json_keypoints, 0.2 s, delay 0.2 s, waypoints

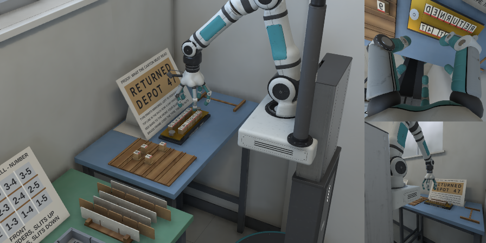R 464 -7 187, 0 -1 -100, -60 -80 1, 99, tips 0 -58 147, 55 -18 147, 34 47 147, -34 47 146, -55 -18 146. Base. Camera -392 1678 1220, 41 -76 -51, -88 -47 -1
{"arm": {"points": [464.1, -6.4, 307.4, 499.8, 40.5, 187.1, 428.1, -54.7, 187.7], "thumb": [0.0, -57.7, 146.6], "index": [55.0, -17.8, 146.5], "middle": [33.8, 46.7, 146.7], "ring": [-33.7, 46.5, 146.4], "little": [-54.9, -17.8, 146.5]}, "base": [0.0, 0.0, 0.000]}

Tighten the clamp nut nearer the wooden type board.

{"done": true}
